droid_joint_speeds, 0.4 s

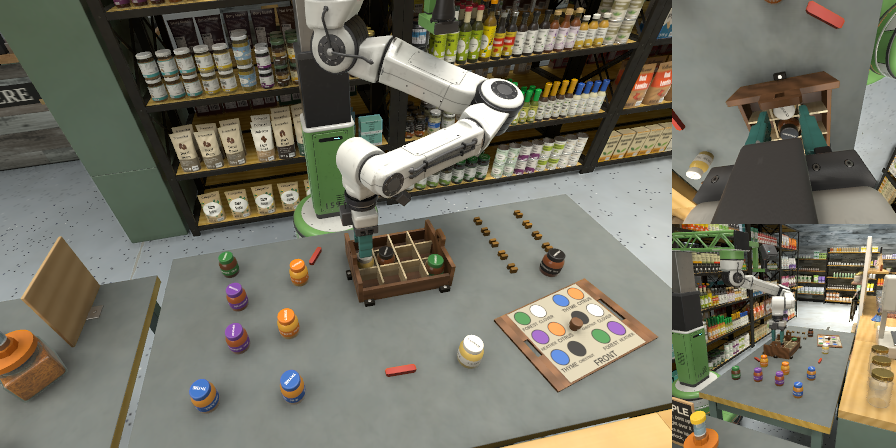R joints -61 74 104 126 -69 -89 23, 635 -24 102, 0 0 -100, -100 0 0, 42. Torso joints 507. Base. Camera 1214 -148 689, -75 9 -66, 17 98 -7

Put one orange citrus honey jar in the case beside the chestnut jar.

[0.54, -0.03, -0.22, 0.01, -0.10, -0.19, -0.49, 0.42, 0.000, 0.000, 0.000, 0.000]
